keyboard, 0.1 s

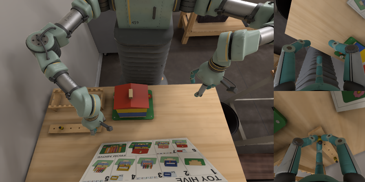R -229 672 149, -18 98 -10, -84 -21 -50, 13, tips 0 -13 146, 13 7 146, -13 7 146. L 258 516 281, 1 100 0, -46 0 -89, 57, tips 0 37 147, 31 -18 146, -32 -18 147. Base. Camera 705, -3 89 46, 100 3 0

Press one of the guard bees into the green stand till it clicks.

R> a1 r6 w1 x13 L> x1
